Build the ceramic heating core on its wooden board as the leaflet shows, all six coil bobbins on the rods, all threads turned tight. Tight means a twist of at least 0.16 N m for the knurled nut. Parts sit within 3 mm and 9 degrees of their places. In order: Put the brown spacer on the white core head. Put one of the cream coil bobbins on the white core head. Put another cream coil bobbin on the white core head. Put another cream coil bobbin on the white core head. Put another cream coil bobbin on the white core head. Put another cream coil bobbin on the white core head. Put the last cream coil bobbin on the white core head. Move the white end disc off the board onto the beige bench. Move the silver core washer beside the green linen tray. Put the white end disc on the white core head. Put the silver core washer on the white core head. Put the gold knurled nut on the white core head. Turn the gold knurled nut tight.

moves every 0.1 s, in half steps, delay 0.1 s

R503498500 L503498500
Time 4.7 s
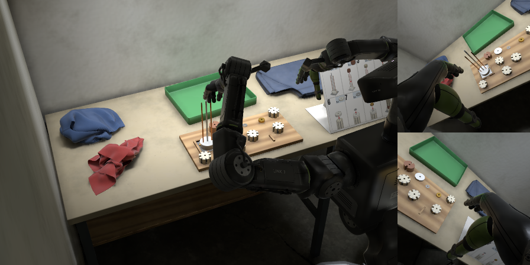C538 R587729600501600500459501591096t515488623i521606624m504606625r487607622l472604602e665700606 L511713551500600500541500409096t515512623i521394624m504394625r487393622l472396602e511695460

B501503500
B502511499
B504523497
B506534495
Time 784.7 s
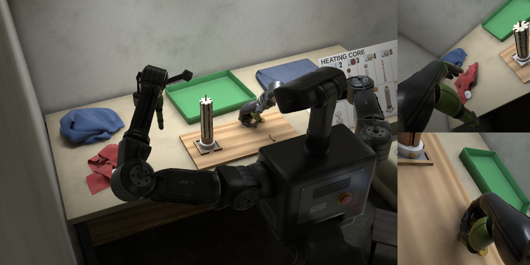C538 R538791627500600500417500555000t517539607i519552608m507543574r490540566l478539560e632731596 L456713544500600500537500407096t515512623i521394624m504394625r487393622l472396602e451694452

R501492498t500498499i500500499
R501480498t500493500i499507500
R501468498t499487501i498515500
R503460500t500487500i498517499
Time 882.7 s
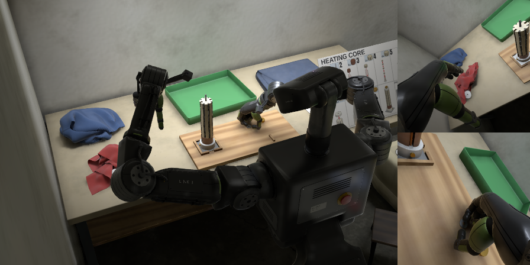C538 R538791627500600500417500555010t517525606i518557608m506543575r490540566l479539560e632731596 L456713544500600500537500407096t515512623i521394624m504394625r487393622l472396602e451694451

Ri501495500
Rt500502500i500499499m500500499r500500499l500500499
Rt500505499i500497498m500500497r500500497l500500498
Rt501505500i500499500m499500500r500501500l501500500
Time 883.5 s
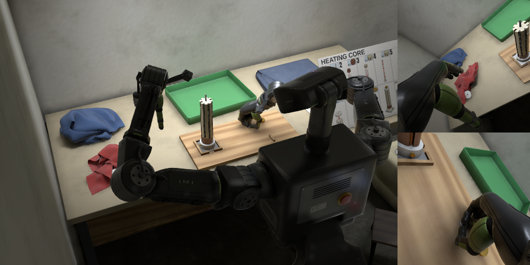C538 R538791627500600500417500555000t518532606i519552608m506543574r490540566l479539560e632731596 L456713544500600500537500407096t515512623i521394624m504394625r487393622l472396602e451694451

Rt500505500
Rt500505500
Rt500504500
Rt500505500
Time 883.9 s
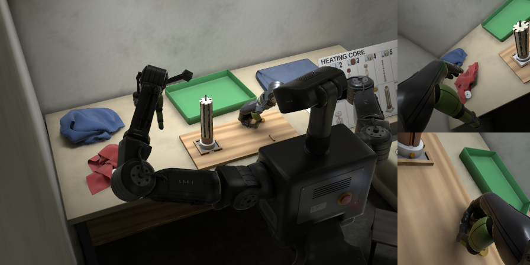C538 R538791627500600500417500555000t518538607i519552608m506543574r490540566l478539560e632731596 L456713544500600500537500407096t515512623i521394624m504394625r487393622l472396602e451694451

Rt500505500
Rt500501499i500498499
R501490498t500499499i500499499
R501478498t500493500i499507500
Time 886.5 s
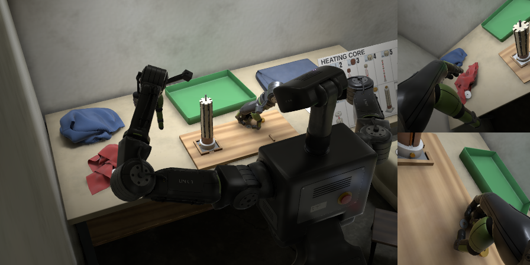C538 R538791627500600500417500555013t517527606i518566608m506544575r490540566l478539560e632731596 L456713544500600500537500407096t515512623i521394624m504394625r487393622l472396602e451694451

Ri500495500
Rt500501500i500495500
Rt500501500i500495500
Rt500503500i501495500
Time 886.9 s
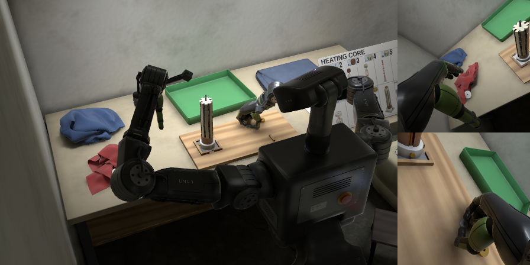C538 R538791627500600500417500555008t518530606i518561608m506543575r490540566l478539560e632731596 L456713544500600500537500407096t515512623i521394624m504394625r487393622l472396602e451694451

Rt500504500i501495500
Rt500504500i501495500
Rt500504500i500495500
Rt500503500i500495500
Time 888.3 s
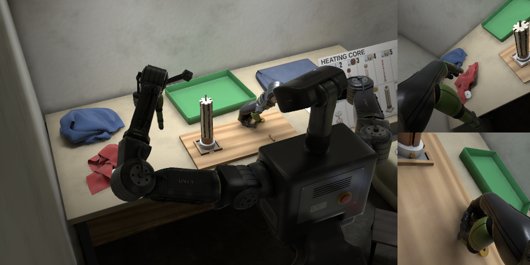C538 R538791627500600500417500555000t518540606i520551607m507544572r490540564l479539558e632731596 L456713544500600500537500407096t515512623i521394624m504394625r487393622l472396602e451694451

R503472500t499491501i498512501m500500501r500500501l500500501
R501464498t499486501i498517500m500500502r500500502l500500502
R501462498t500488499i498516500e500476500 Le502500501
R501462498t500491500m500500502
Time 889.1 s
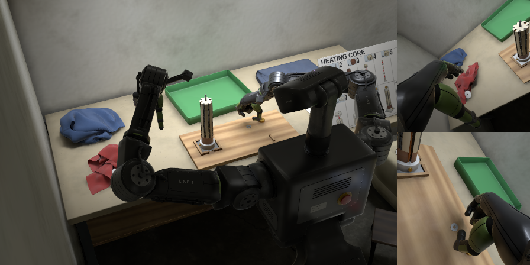C538 R538781627500600500417500555018t517524606i517570608m507543575r490540566l479539559e632725596 L456713544500600500537500407096t515512623i521394624m504394625r487393622l472396602e451694451

R502514497
R502532497
R502540497
R503536500
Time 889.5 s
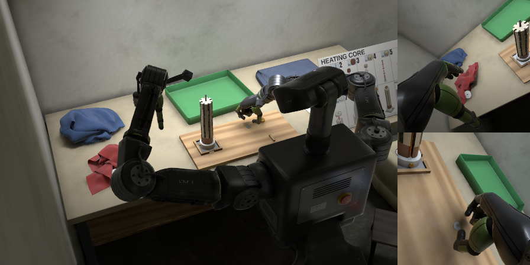C538 R538785627500600500417500555018t517524606i517570608m507543575r490540566l479539559e632727596 L456713543500600500537500407096t515512623i521394624m504394625r487393622l472396602e451694451

R503528500
R504520498
hold
hold
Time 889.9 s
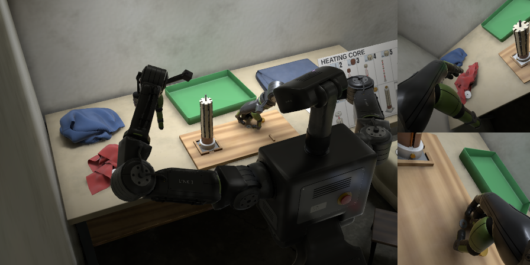C538 R538791627500600500417500555018t517524606i517570608m507543575r490540566l479539559e632731596 L456713544500600500537500407096t515512623i521394624m504394625r487393622l472396602e451694451

hold
Rt500505500i500495500
hold
hold
R501498498i500495500
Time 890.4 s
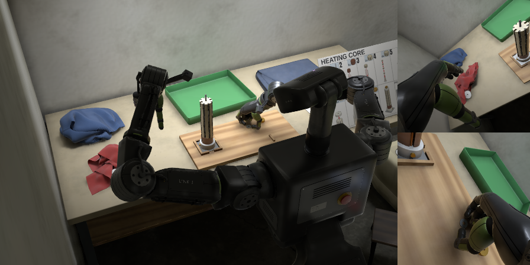C538 R538791627500600500417500555012t517528606i517566608m507543575r490540566l479539559e632731596 L456713544500600500537500407096t515512623i521394624m504394625r487393622l472396602e451694451

Ri500495500
Rt500497500i501495500
Rt500496500i501495500
Ri501495500
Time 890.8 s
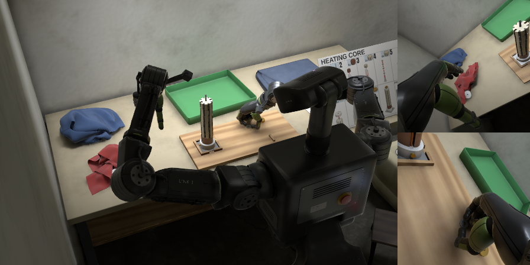C538 R538791627500600500417500555010t517528606i518561608m507543575r490540566l479539559e632731596 L456713544500600500537500407096t515512623i521394624m504394625r487393622l472396602e451694451

R503498500i500495500
Ri500495500
Ri500495500
Ri501495500
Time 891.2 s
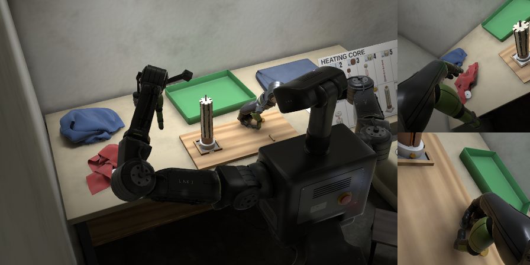C538 R538791627500600500417500555009t517525606i519555608m507543574r490540566l479539559e632731596 L456713544500600500537500407096t515512623i521394624m504394625r487393622l472396602e451694451

Rt500503499i500498498m500500499
Rt500504500i500498499m499500500
Rt500505500i500499500
Rt500504501
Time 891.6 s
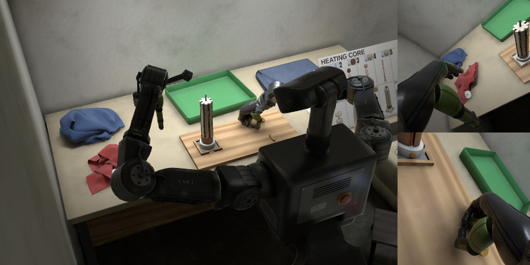C538 R538791627500600500417500555004t517529606i519552607m506543574r490540566l479539559e632731596 L456713544500600500537500407096t515512623i521394624m504394625r487393622l472396602e451694451

Rt500505500
Rt500505500
Rt500505500
Rt500505500
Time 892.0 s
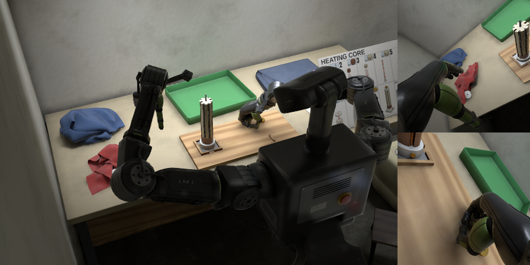C538 R538791627500600500417500555000t517535607i519552608m506543574r490540566l479539559e632731596 L456713544500600500537500407096t515512623i521394624m504394625r487393622l472396602e451694451

Rt500505500
Rt500505500
Rt500505500
Rt500500499i500499499
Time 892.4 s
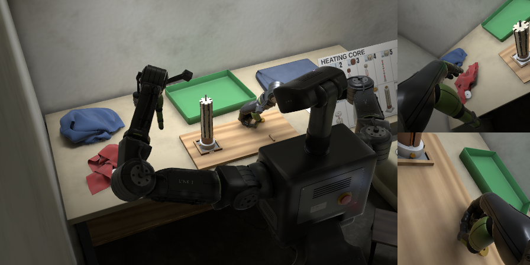C538 R538791627500600500417500555000t517539607i519552608m506543574r490540566l479539559e632731596 L456713544500600500537500407096t515512623i521394624m504394625r487393622l472396602e451694451

Rt501502498i501496498m500500498r500500499l500500499
R503492500t501500498i501498498
R503480500t500495501i499507500m500500499
R501468498t500488501i498516500m500500501r500500501l500500501
R501462498t499487500i498517500m500500502
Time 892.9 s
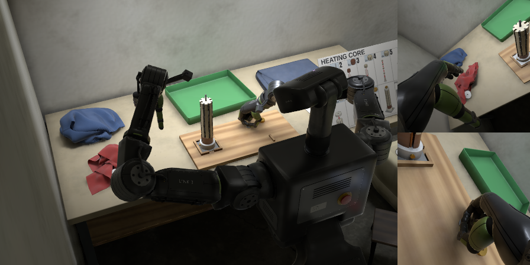C538 R538790627500600500417500555000t518539606i520552607m506543573r490540565l479539559e632730596 L456713544500600500537500407096t515512623i521394624m504394625r487393622l472396602e451694451

R503460500t500490500i498513500e500474500 Le500500500
R504464498t500493501i499506500
R502474497t500497500
R501488498
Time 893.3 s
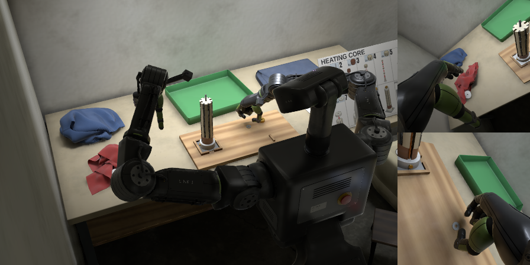C538 R538782627500600500417500555016t517525607i517570608m506543574r490540566l478539560e632726596 L456713543500600500537500407096t515512623i521394624m504394625r487393622l472396602e451694451

hold
hold
hold
R503514500
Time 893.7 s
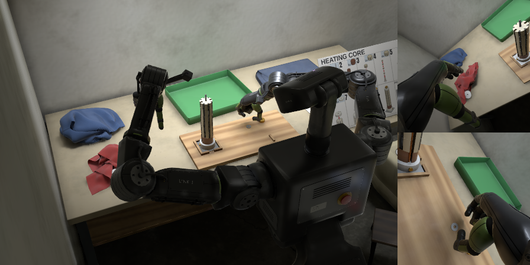C538 R538781627500600500417500555018t517524606i517570608m506543574r490540566l478539560e632725596 L456713544500600500537500407096t515512623i521394624m504394625r487393622l472396602e451694451

R503530500
R503540500
R503538500
R503528500
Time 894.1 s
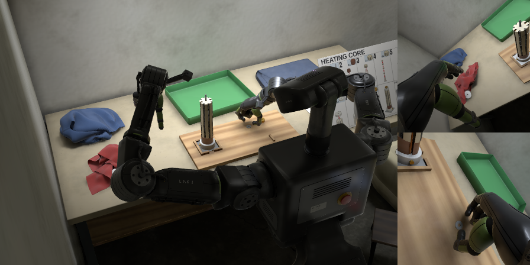C538 R538788627500600500417500555018t517524606i517570608m506543574r490540566l478539560e632729596 L456713544500600500537500407096t515512623i521394624m504394625r487393622l472396602e451694451

R503518500
R503508500
hold
hold
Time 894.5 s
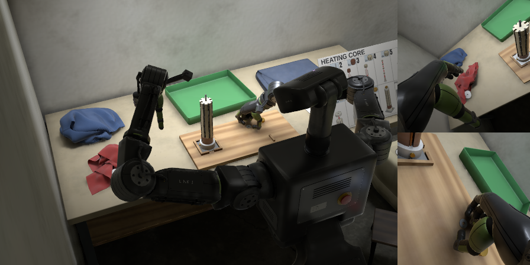C538 R538791627500600500417500555018t517524606i517570608m506543574r490540566l478539560e632731596 L456713543500600500537500407096t515512623i521394624m504394625r487393622l472396602e451694451

hold
Rt500505500i500495500
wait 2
Ri501495500
Ri501495500
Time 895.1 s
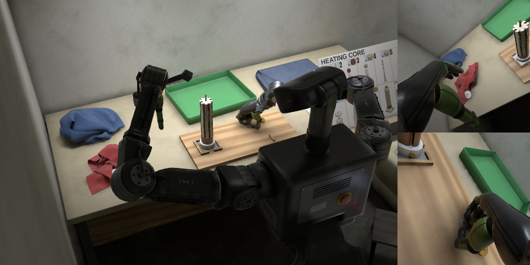C538 R538791627500600500417500555011t517528607i517566608m506543574r490540566l478539560e632731596 L456713544500600500537500407096t515512623i521394624m504394625r487393622l472396602e451694451

Rt500497500i501495500
Rt500496500i500495500
Ri500495500
Ri500495500
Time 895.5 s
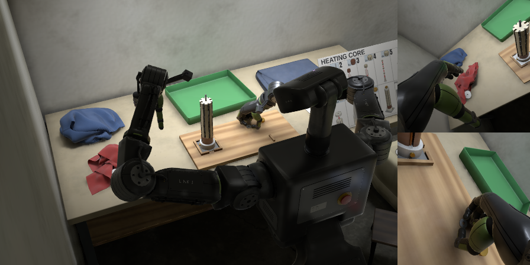C538 R538791627500600500417500555010t517527606i518561608m506543574r490540566l478539560e632731596 L456713544500600500537500407096t515512623i521394624m504394625r487393622l472396602e451694451

Ri501495500
Ri501495500
Ri501495500
Rt500502500i500498499
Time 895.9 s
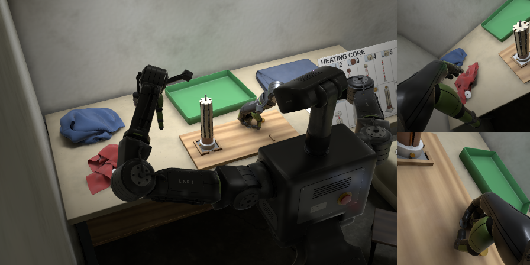C538 R538791627500600500417500555009t517525607i519554608m506543574r490540566l478539560e632731596 L456713544500600500537500407096t515512623i521394624m504394625r487393622l472396602e451694451

Rt500506499i500497498m500500497r500500498l501501498
Rt501505500i500498500m500501500r500501500l501500500
Rt500505500
Rt500505500m500500502r500500501
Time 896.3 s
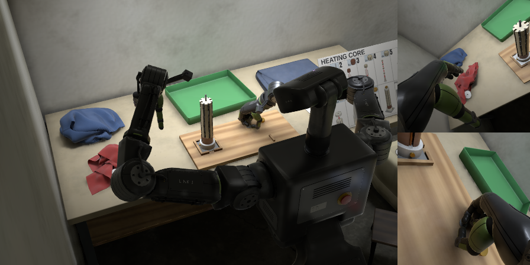C538 R538791627500600500417500555003t517530606i519551607m506543573r490540565l479539559e632731596 L456713544500600500537500407096t515512623i521394624m504394625r487393622l472396602e451694451

Rt500505500
Rt500505500
Rt500505500
Rt500505500
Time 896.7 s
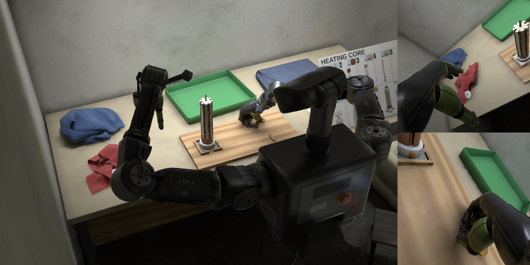C538 R538791627500600500417500555000t517535607i519551608m506543574r490540566l479539560e632731596 L456713544500600500537500407096t515512623i521394624m504394625r487393622l472396602e451694451

Rt500505500
Rt500505500
Rt500501498i500498498m500500499
Rt501502498i501497498m500500497r500500498l500500498
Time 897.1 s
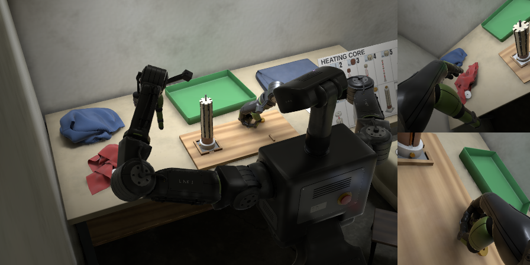C538 R538791627500600500417500555000t517540607i519552609m506543574r490540566l479539560e632731596 L456713544500600500537500407096t515512623i521394624m504394625r487393622l472396602e451694451

R501490498t500500498i500499498m500500498
R501478498t500495501i499507500r500500499l500500499
R501468498t500488501i498516500m500500502r500500501l500500501
R503462500t500487501i498517500r500500502
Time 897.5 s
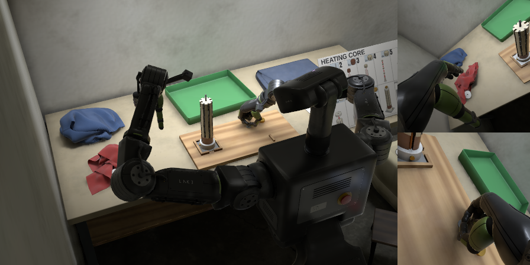C538 R538788627500600500417500555000t517535607i518557608m506543573r490540565l479539558e632729596 L456713544500600500537500407096t515512623i521394624m504394625r487393622l472396602e451694451

R503460500t500489500
R503464500t500493501i499506500
R502474497t500497499e497482500
hold
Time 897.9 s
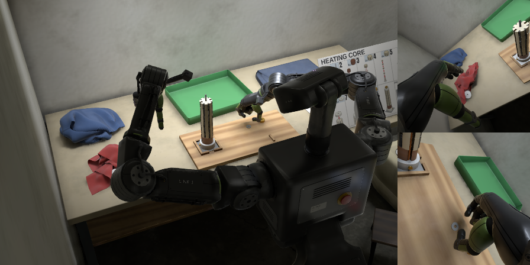C538 R538781627500600500417500555018t517524607i517570608m506543574r490540566l479539559e632726596 L456713544500600500537500407096t515512623i521394624m504394625r487393622l472396602e451693451

R501496498
R503500500
hold
R503506500
R503524500
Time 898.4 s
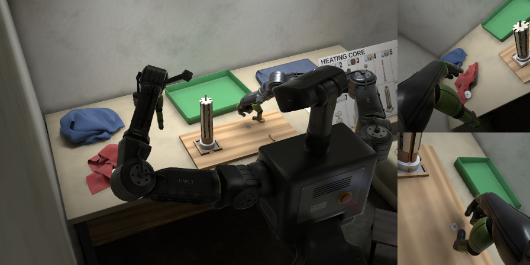C538 R538780627500600500417500555018t517524606i517570608m506543574r490540566l479539559e632725596 L456713544500600500537500407096t515512623i521394624m504394625r487393622l472396602e451693451

R503536500
R501540498
R501534498
R503524500
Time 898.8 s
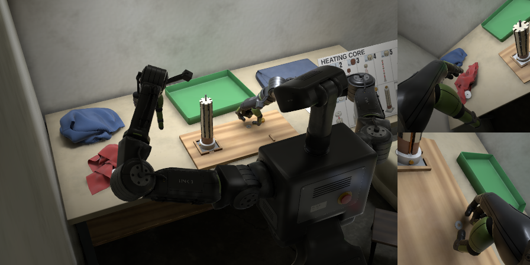C538 R538787627500600500417500555018t517524606i517570608m506543574r490540566l479539559e632729596 L456713544500600500537500407096t515512623i521394624m504394625r487393622l472396602e451693451

R503512500
hold
hold
hold
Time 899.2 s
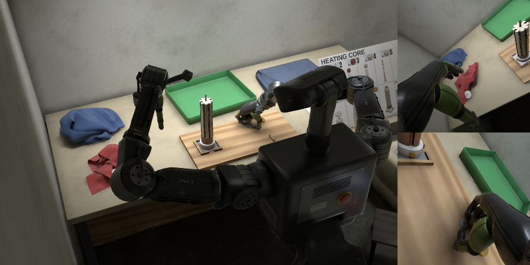C538 R538791627500600500417500555018t517524606i517570608m506543574r490540566l479539559e632731596 L456713543500600500537500407096t515512623i521394624m504394625r487393622l472396602e451693451

Rt500505500i500495500
hold
hold
Ri500495500
Ri501495500
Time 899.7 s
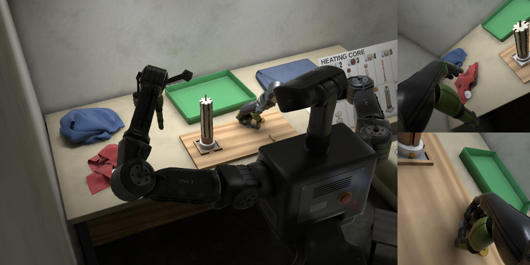C538 R538791627500600500417500555010t517529606i517565608m506543574r490540566l479539559e632731596 L456713544500600500537500407096t515512623i521394624m504394625r487393622l472396602e451693451

Rt500497500i501495500
Rt500496500i501495500
Ri501495500
Ri500495500
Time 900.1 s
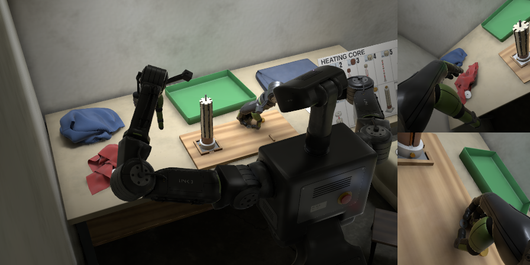C538 R538791627500600500417500555010t517526606i519559608m506543574r490540566l479539559e632731596 L456713544500600500537500407096t515512623i521394624m504394625r487393622l472396602e451693451

Ri500495500
Ri500495500
Ri501495499
Rt500503500i500498499m500500499r500500499
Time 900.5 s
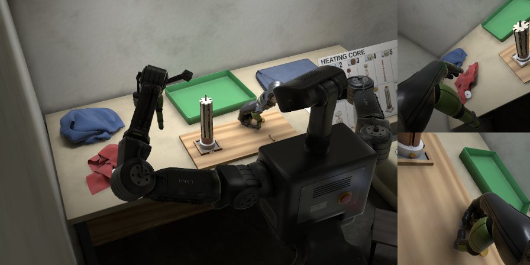C538 R538791627500600500417500555008t517525606i519553608m506543574r490540566l479539559e632731596 L456713544500600500537500407096t515512623i521394624m504394625r487393622l472396602e451693451

Rt500504500i500498499m500501500r499500500
Rt500505500
Rt500505500m500500501
Rt500505500i500499500
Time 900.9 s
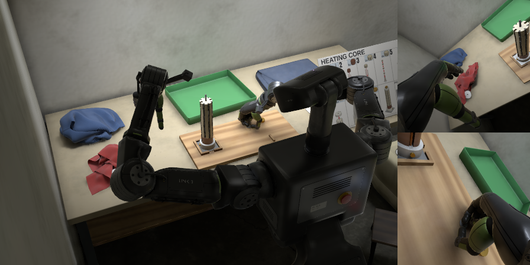C538 R538791627500600500417500555002t517531606i519552607m506544574r490540566l479539559e632731596 L456713544500600500537500407096t515512623i521394624m504394625r487393622l472396602e451693451

Rt500505500r501500500
Rt500505500
Rt500505500
Rt500505500
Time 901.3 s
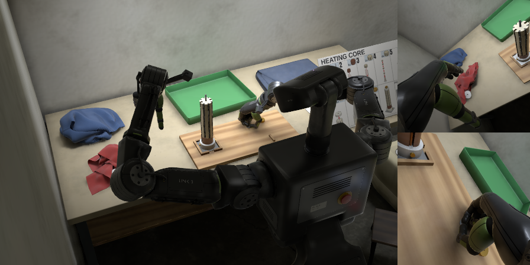C538 R538791627500600500417500555000t517537606i519552608m506543574r490540566l479539559e632731596 L456713544500600500537500407096t515512623i521394624m504394625r487393622l472396602e451693451

Rt500504500
Rt500505500
Rt500500499
Rt501502499i501497499m500500498r500500499l500500499
R503492500t500500499i500499499
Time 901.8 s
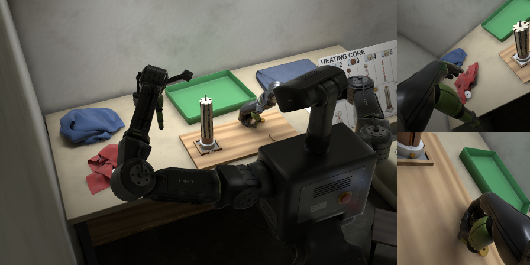C538 R538791627500600500417500555000t517539606i519552608m506543574r491540566l479539559e632731596 L456713544500600500537500407096t515512623i521394624m504394625r487393622l472396602e451693451

R503480500t500495501i499507500m500500499
R503468500t500488501i498516500m500500501r500500501l500500501
R501462498t500487500i498517500
R501462498t500489500e500476500 Le502500501
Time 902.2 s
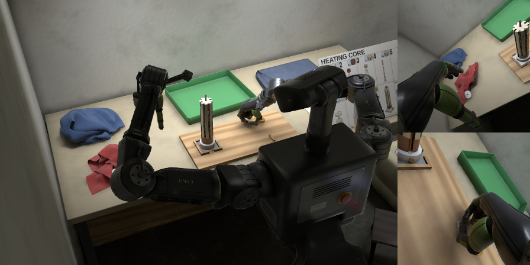C538 R538786627500600500417500555009t517530607i518565608m506543574r491540566l478539559e632729596 L456713543500600500537500407096t515512623i521394624m504394625r487393622l472396602e451693451

R501464498t499493501
R503474500t500497500
R503486500
Rt500500499
